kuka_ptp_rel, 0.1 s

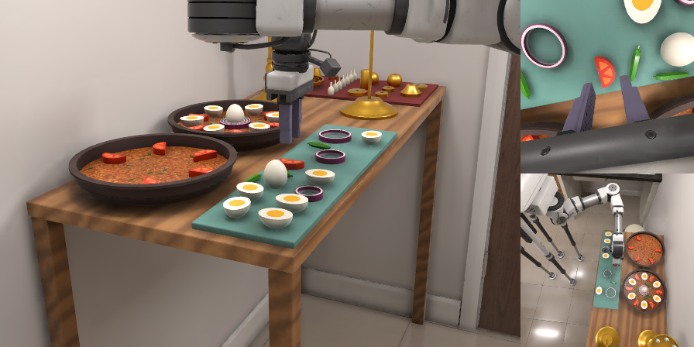R joints -43 93 96 121 -89 -84 -86, 637 -118 79, 1 1 -100, -14 99 1, 31. Torso joints 671. Base. Camera 75 839 411, 52 -78 -35, -84 -54 -2

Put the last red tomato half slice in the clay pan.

PTP_REL {A1 0.09, A2 -0.40, A3 0.55, A4 -0.14, A5 0.61, A6 0.26, A7 0.01}
